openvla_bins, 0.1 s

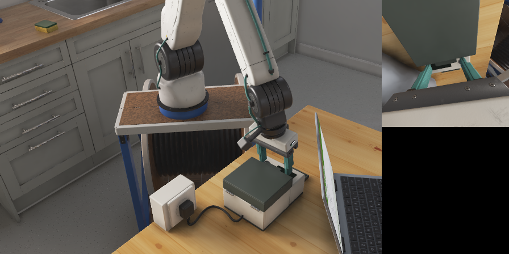R 220 95 1055, 20 73 66, -70 -36 61, 69. Camera 801, -7 -82 -57

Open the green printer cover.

128 128 128 128 128 128 143
